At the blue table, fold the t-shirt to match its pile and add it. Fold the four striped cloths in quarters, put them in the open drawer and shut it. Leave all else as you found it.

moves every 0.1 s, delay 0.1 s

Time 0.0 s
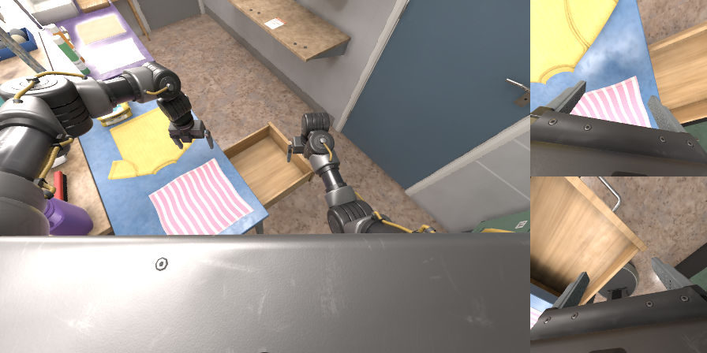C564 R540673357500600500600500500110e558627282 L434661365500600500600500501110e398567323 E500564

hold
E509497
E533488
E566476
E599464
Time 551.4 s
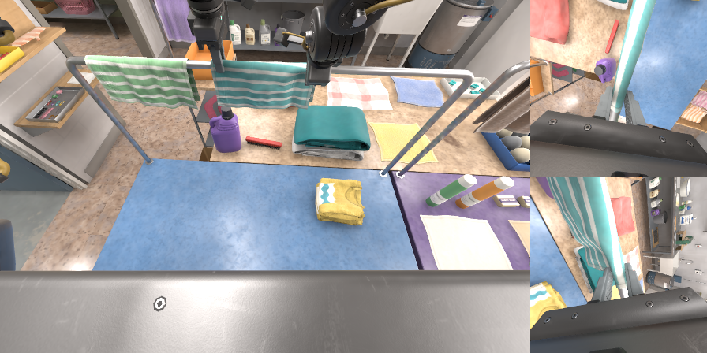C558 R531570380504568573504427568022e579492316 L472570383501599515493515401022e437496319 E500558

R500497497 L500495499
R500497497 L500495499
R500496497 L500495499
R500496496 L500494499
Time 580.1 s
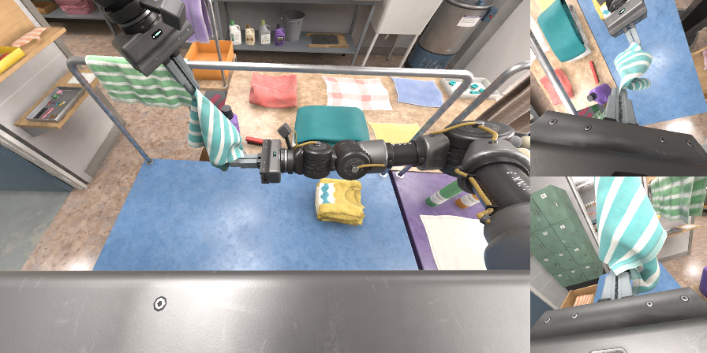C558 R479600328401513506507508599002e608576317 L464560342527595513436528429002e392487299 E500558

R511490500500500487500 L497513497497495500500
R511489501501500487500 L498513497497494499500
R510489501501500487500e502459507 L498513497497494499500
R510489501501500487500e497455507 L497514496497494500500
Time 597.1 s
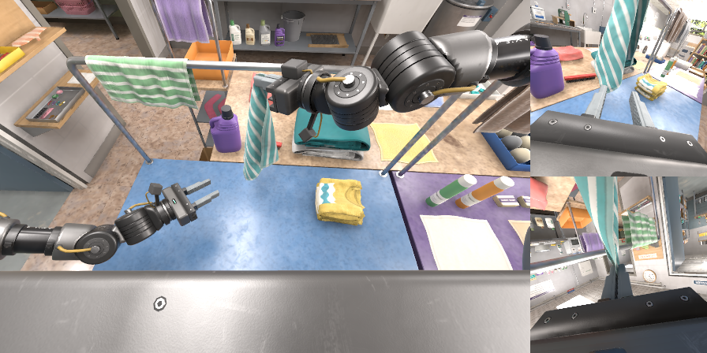C558 R497560353430526567431500428002e610527320 L462629324577517561562500421040e357583274 E500558

hold
hold
hold
hold
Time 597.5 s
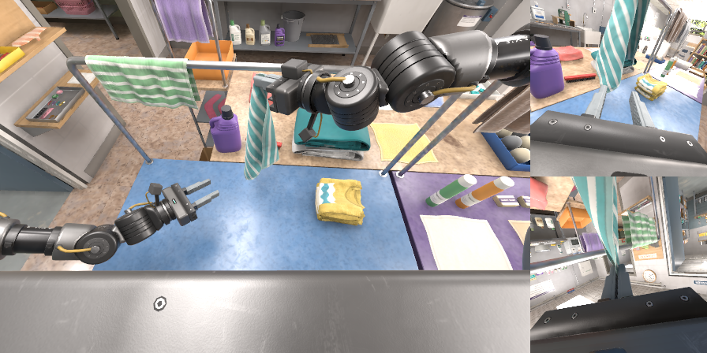C558 R497560353430526567431500428002e610527320 L462629324577517561562500421040e357583274 E500558

hold
hold
hold
hold
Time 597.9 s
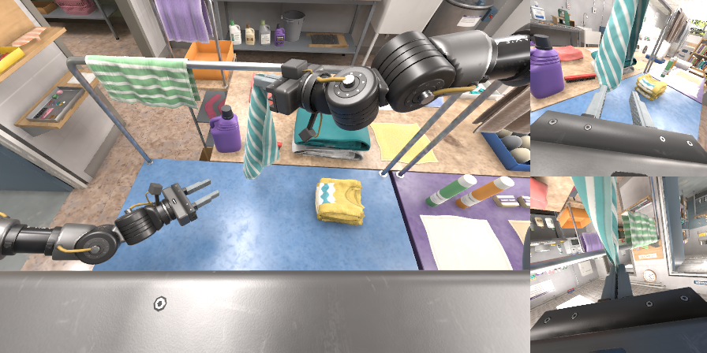C558 R497560353430526567431500428002e610527320 L462629324577517561562500421040e357583274 E500558

hold
hold
hold
hold
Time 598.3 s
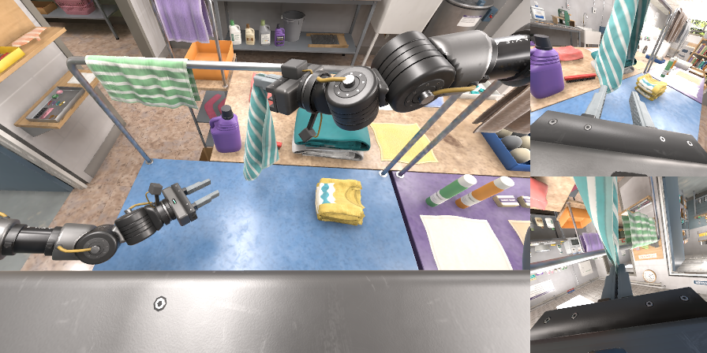C558 R497560353430526567431500428002e610527320 L462629324577517561562500421040e357583274 E500558

L501500500500500500495
L507499502
L514498505500500499500
L520497508500500499495
L525497509501499499500
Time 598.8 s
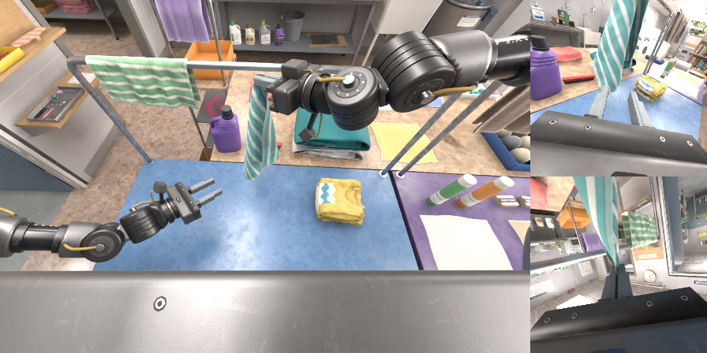C558 R497560353430526567431500428002e610527320 L466629326578517561562499421030e359584276 E500558

L529497511501499500495
L532496512e523514523
L532496512500500499500e524512524
L532496511
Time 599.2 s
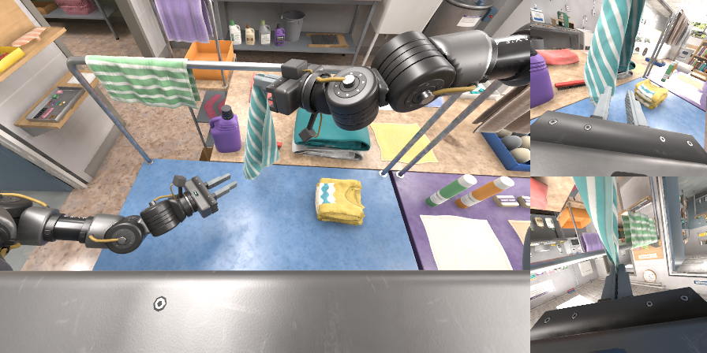C558 R497560353430526567431500428002e610527320 L478627330577516562562500422025e366590283 E500558

L530496511
L527496510501500500500
L522497508
L517498506501500499500
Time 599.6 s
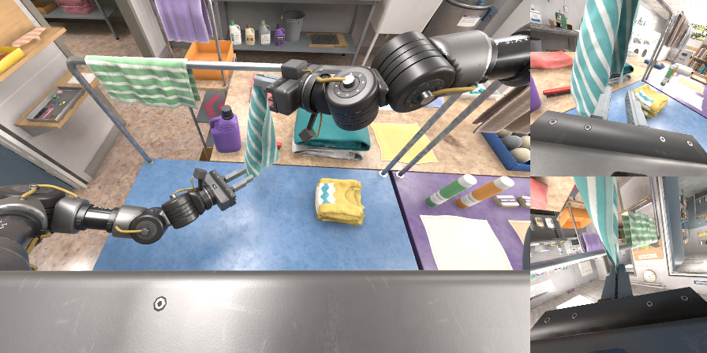C558 R497560353430526567431500428002e610528320 L490626335577515562562500422025e376595291 E500558

L509499503
hold
L500500500
hold
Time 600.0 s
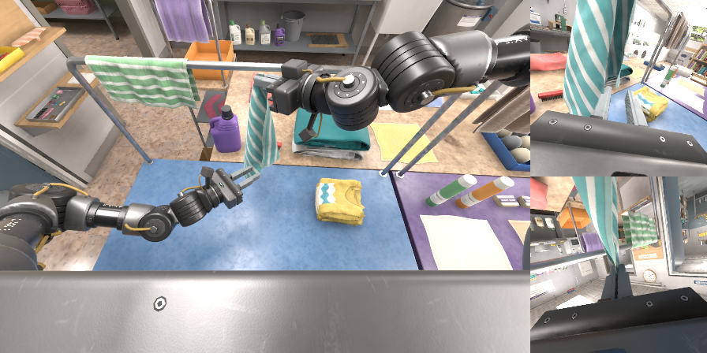C558 R497560353430526567431500428002e610528320 L494626336578513562562500422025e380597293 E500558

hold
L504500503
L508501507
L512501510
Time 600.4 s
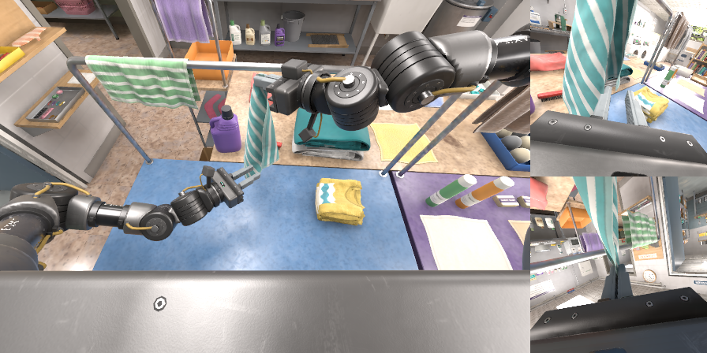C558 R497560353430526567431500428002e610528320 L495626337578513562562500422025e381598294 E500558

L515502512500500501500e514500514
L516501514
L516502514
L513501511
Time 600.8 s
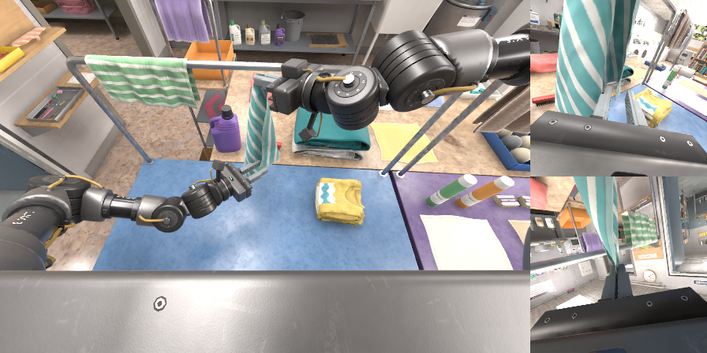C558 R497560353430526567431500428002e610527320 L500626342577514562562500422025e386598298 E500558

L510501508
L506500505
hold
hold
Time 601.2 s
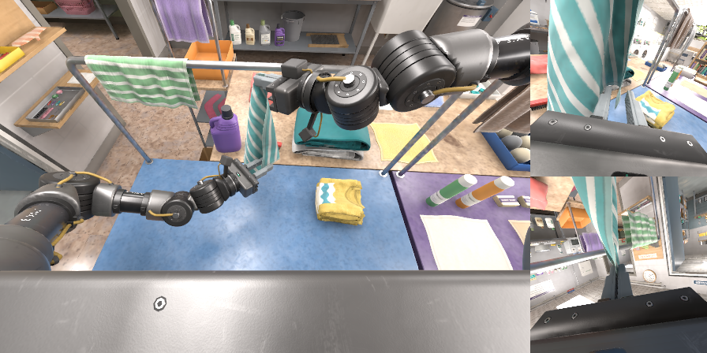C558 R497560353430526567431500428002e610527320 L504626345577514562562500422025e390598301 E500558

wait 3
L499500499
hold
L499501499
hold
hold
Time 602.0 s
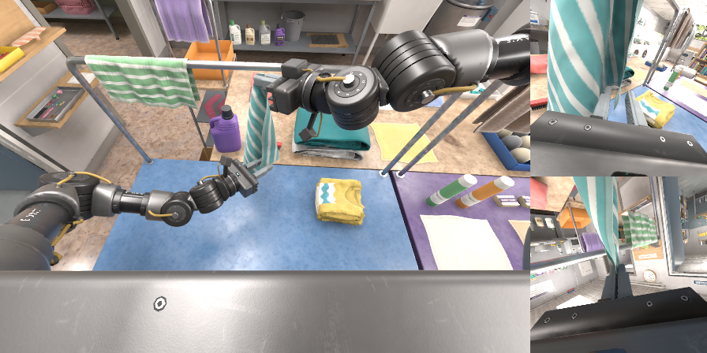C558 R497560353430526567431500428002e610527320 L504626345577514562562500422025e390598301 E500558

hold
L500499500500500500495
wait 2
L500500500
L500500500500500500495
